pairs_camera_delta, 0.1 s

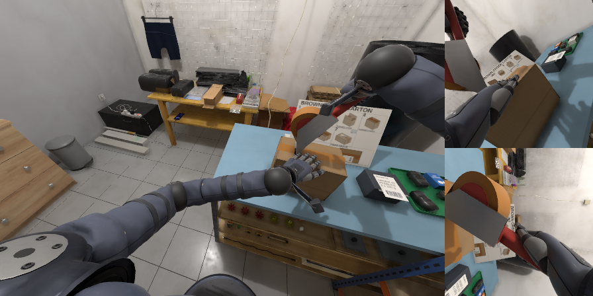R 423 -120 449, 74 46 49, -5 -69 72, 0, tips 64 98 77, 21 41 78, 5 42 75, -12 40 69, -28 41 66. L 288 120 554, 31 50 81, -71 69 -15, 28, tips 55 -104 74, 26 -140 101, 5 -153 102, -17 -145 98, -38 -122 87. Base. Head 17 43. Camera 1395, 0 -73 -68

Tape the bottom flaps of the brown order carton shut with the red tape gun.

R: position x=+28 y=+14 z=-2 rotation rx=+0.4 ry=-1.0 rz=+1.1 thumb thumb_x=+0 thumb_y=-2 thumb_z=+3 index index_x=+0 index_y=+0 index_z=-5 middle middle_x=+0 middle_y=+1 middle_z=-5 ring ring_x=+0 ring_y=+1 ring_z=-4 little little_x=+0 little_y=+0 little_z=-2 | L: position x=-18 y=+15 z=-17 rotation rx=-0.2 ry=-0.2 rz=+0.0 thumb thumb_x=+0 thumb_y=+0 thumb_z=+0 index index_x=+1 index_y=-3 index_z=-4 middle middle_x=+0 middle_y=+0 middle_z=+0 ring ring_x=+0 ring_y=+0 ring_z=+0 little little_x=-1 little_y=-1 little_z=-1 | base forward=+0 left=+0 turn_left=+0.0 | head pan=-0.1 tilt=+0.0
